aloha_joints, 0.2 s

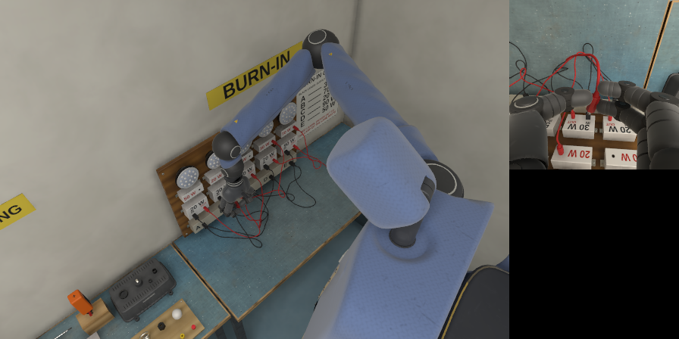R joints 103 36 -117 121 -72 -7 96, 651 -180 301, 10 -7 -99, 23 97 -5, 5, tips 0 -14 158, 15 14 159, -15 14 161. Torso joints 919. Base. Camera 8 395 1424, 47 -50 -73, -78 -61 -8
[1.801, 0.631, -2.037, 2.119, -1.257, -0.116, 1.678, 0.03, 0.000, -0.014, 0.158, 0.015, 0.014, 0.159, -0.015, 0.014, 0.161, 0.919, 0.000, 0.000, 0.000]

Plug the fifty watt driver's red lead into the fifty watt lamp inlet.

[1.793, 0.586, -2.038, 1.991, -1.209, -0.093, 1.443, 0.00, 0.000, -0.003, 0.152, 0.015, 0.005, 0.155, -0.015, 0.003, 0.155, 0.919, 0.000, 0.000, 0.000]
